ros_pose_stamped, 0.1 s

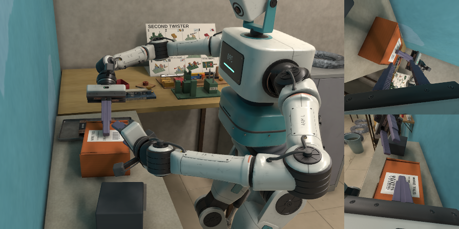R 553 34 99, 3 79 -61, 100 -4 0, 0. L 505 138 146, 30 -93 -23, 50 -5 86, 51. Base. Camera 532 988 610, -18 -89 -43, -98 18 4
right_pose: {position: {x: 0.5527, y: 0.0343, z: 0.0989}, orientation: {x: -0.646, y: -0.623, z: -0.320, w: 0.304}}
right_gripper: {position: 0.0000}
left_pose: {position: {x: 0.5051, y: 0.1383, z: 0.1461}, orientation: {x: 0.724, y: 0.300, z: -0.052, w: 0.619}}
left_gripper: {position: 0.0513}
base: {forward: 0.0000, left: 0.0000, turn_left: 0.000}

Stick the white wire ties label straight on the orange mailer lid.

right_pose: {position: {x: 0.5517, y: 0.0332, z: 0.0960}, orientation: {x: -0.648, y: -0.624, z: -0.314, w: 0.304}}
left_pose: {position: {x: 0.5215, y: 0.1720, z: 0.1575}, orientation: {x: 0.732, y: 0.283, z: -0.066, w: 0.617}}
left_gripper: {position: 0.0638}
